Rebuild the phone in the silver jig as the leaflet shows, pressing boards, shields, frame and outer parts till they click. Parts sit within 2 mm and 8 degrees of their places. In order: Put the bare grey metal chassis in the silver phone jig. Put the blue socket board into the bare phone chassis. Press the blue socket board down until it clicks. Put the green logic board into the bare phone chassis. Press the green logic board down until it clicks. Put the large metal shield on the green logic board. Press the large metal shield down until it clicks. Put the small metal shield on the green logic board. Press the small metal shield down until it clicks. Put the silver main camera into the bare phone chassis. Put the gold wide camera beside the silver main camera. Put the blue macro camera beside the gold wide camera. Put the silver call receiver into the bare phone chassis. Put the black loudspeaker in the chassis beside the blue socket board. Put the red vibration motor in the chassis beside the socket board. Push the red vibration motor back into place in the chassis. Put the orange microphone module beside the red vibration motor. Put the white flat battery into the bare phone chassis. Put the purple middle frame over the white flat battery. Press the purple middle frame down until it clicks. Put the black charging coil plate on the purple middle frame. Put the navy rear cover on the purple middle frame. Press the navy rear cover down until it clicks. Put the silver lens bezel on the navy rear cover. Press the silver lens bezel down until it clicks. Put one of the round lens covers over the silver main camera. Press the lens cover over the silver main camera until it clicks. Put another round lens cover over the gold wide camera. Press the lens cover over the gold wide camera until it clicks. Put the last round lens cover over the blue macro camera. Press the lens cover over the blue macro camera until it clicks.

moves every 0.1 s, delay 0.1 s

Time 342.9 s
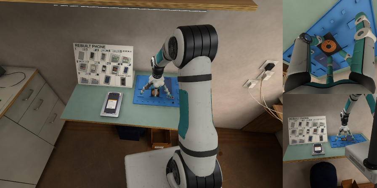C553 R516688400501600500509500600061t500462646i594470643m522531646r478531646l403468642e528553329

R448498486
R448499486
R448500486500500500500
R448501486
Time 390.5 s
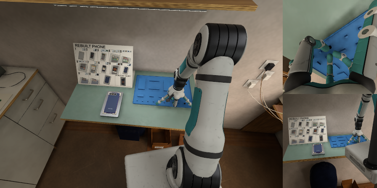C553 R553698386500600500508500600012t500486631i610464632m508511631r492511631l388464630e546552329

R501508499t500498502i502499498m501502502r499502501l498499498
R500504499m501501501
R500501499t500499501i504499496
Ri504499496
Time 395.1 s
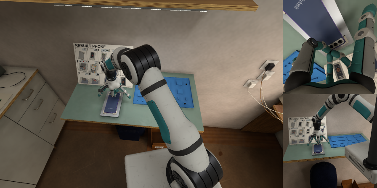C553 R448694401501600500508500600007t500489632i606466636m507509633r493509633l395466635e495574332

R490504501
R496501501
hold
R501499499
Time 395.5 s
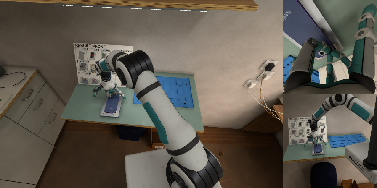C553 R444696402501600500508500600007t500489632i606466636m507509633r493509633l395466635e494576333

hold
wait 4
R502498499
hold
hold
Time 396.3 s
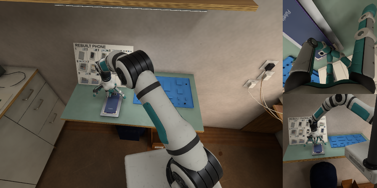C553 R444695402500600500508500600007t500489632i606466636m507509633r493509633l395466635e494576333

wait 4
R501503500
R501507500
hold
R501500499
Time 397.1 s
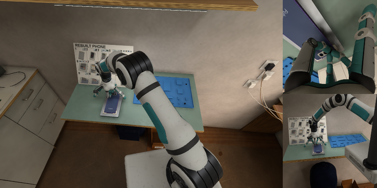C553 R444698402500600500508500600007t500489632i606466636m507509632r493509632l395466635e493577334

hold
hold
Rt500501500i502499498
Ri501500499m499500500r501500500
Rt500499500i501500500m500501500r500501500
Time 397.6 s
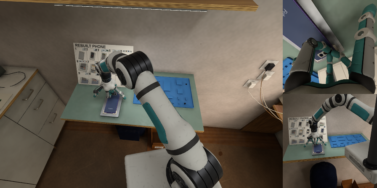C553 R444698402500600500508500600007t500489633i605466636m507509632r493509632l395466635e493577334

Rm501501500r499501500
Rt500498500r499501500
Rt500497500i503499498m502502500r498502500l498499498
Rt500494500i505498496m503505500r497505500l495499496
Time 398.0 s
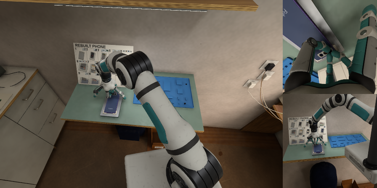C553 R444698402500600500508500600009t500488633i606466636m508510632r492510633l394466635e493577334

Rt500492500i505498495m504507500r496507500l494498495
Ri504498496
Rl497499497
Ri504499496r499501500
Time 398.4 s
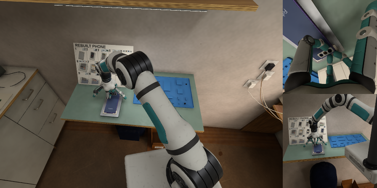C553 R444698402500600500508500600024t500480633i609465633m511516632r488516632l389464631e493577334

hold
Ri503499498
hold
Ri503499496
Ri502499498
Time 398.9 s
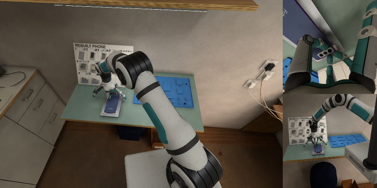C553 R444698402500600500508500600025t500479633i611464631m512517633r488517632l388463629e493577334

Ri502499498
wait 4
R501496499
R501493500
R502494505501500500500
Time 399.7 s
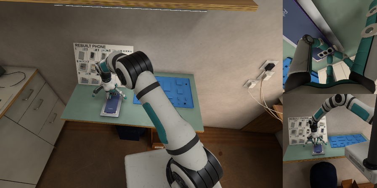C553 R444697402500600500508500600025t500479633i613463629m512517633r488517632l388463629e493577333

R503497510503500500500
R502501512503500500500
R502503509502500500500
R502503504
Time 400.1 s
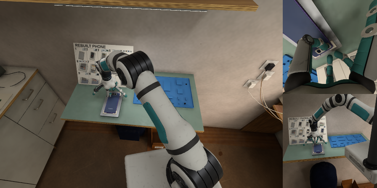C553 R444697407500600503508497600025t500479633i613463629m512517633r488517632l388463629e494579335

R501501500501500500500
R501502498
R501504498
hold
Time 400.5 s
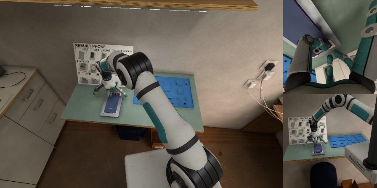C553 R444698407501600504508496600025t500480631i613463629m512517633r488517632l388463629e493579335

Rt500498502
Rt500498503
hold
Rt500498503
Rt500497504
R501501499
R501498499
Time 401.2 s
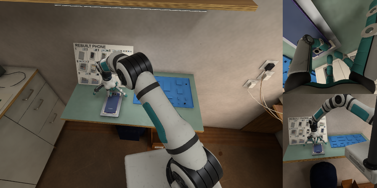C553 R444698407501600504508496600025t500480631i613463629m512517633r488517632l388463629e493579335

R502494499t500497504
R509490497t500497503
R518488495
R533489493t500501498
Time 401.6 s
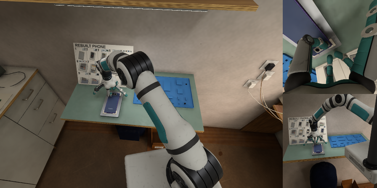C553 R447695406501600504508496600027t500477635i613463629m512517633r488517632l388463629e496575333

R545491492
R551493491499500500500t500502498
R552495490
R553497490
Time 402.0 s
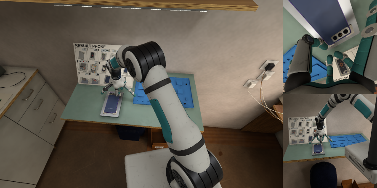C553 R465692403500600504508496600026t500479633i613463629m512517633r488517632l388463629e505564332

R553497490
R552497490
R552497490499500500500
R553497490
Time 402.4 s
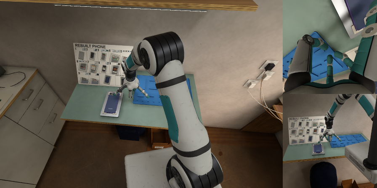C553 R487691399500600503508497600026t500479633i613463629m512517633r488517632l388463629e516557329

R553497490
R553498490
R552498490
R552499490499500499500
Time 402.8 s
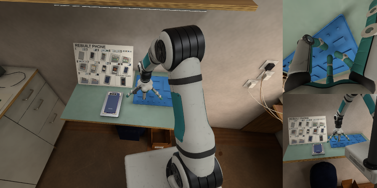C553 R509691396500600503508497600026t500479633i613463629m512517633r488517632l388463629e526552327

R553499490
R553500490
R552500490499500500500
R552500490
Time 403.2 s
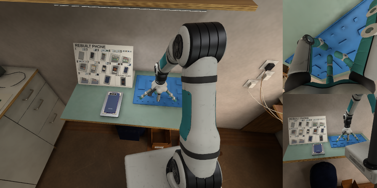C553 R531691392500600502508498600026t500479633i613463629m512517633r488517632l388463629e537549326

R552499490
R552499490
R552500491
R550501491
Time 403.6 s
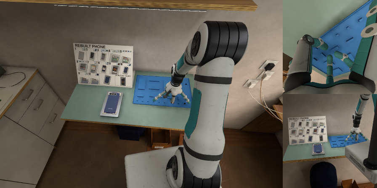C553 R553691388500600501508499600026t500479633i613463629m512517633r488517632l388463629e547548324

R546501491499500499500
R535501492
R523501495
R512501498
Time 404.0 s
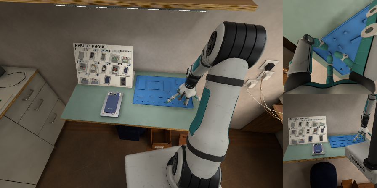C553 R570692385500600500508500600026t500479633i613463629m512517633r488517632l388463629e554549323

R505500499
R502500498
hold
R500499499
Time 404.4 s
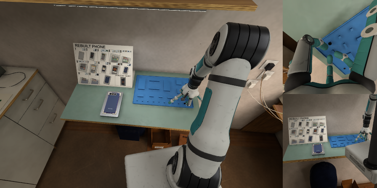C553 R573692384500600500508500600026t500479633i613463629m512517633r488517632l388463629e555549323

hold
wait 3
R499500499
hold
hold
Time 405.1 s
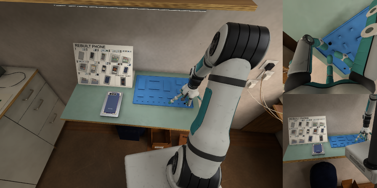C553 R572692385501600500508500600026t500479633i613463629m512517633r488517632l388463629e554550324

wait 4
R500502499t500504499m498497500r502497500
R500506499t500505499m497496500r503496500
R500508499t500505500
R500508499t500504498i498501502m498497498r502497498l501500501
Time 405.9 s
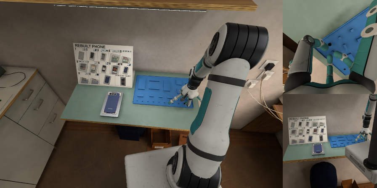C553 R572694384500600500508500600019t500483632i613463629m510514633r490514633l388463629e555551325

R501508499t500501500i500501500m499499500r501499500l499500500
R501508498i501500500
R500508498m500500501
R500508499
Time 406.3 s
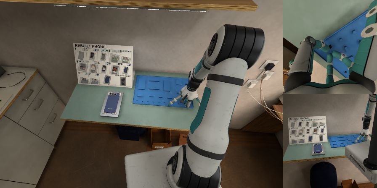C553 R573698384500600500508500600015t500485632i613464629m509513632r491513632l387464629e555553327

R500508499
R500508499
hold
hold
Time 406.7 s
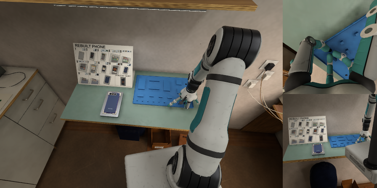C553 R572702384500600500508500600015t500485632i613463629m509513633r491513633l388464631e556555329

R500499499
hold
Rt500501501m499498500r501499500
Rt500504501m497496500r503496500
Rt500505500m497496500
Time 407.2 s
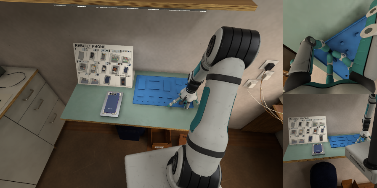C553 R572702384501600500508500600012t500486633i613463629m508511633r492512633l388464631e556555329

Rt500505500m497496500r503496500
Rt500505500m497495500r503496500
Rt500501499i499500501m499498499r501499499l499499499
Rt500501498i496501503m499499498r501499498l501500500
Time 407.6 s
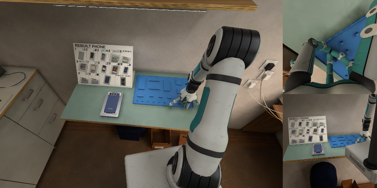C553 R572701384501600500508500600007t500489634i613463629m507509635r493509634l389464631e556554329

Ri495501504m499499497l502500501
Ri495501504l502501502
Ri496501503l504501503
hold
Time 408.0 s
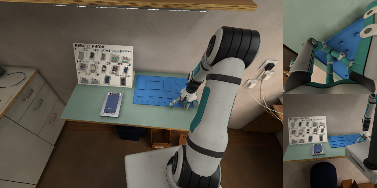C553 R572702384501600500508500600007t500489633i608465633m507509633r493509633l391464632e556555329

hold
R500497499
R500495499
R500493499
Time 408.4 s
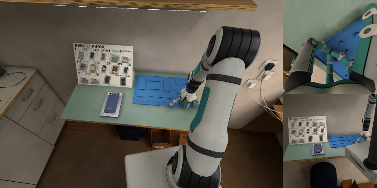C553 R572701384501600500508500600007t500489633i606465634m507509633r493509633l394465635e556554329

R500493499
hold
hold
hold
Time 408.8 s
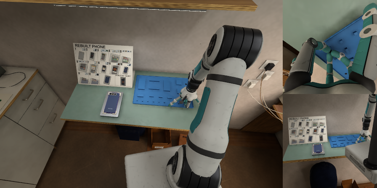C553 R572699384501600500508500600007t500489633i606465634m507509633r493509633l394465635e555553328

R493493500
R483486501
R467485504
R454488506
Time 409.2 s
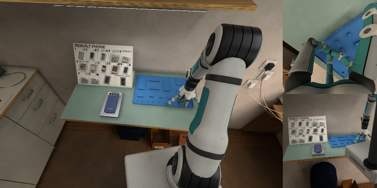C553 R565695385501600500508500600007t500489633i606465634m507509633r493509633l394465634e551551326

R447492507
R445494507i499501501l501501501
R445496506
R445496507500500501500
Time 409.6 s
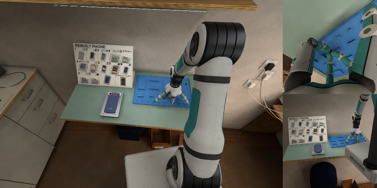C553 R542692389501600500508500600007t500489633i606466635m507509633r493509633l395466635e540549326

R446496507
R446496507
R446497507
R446497507
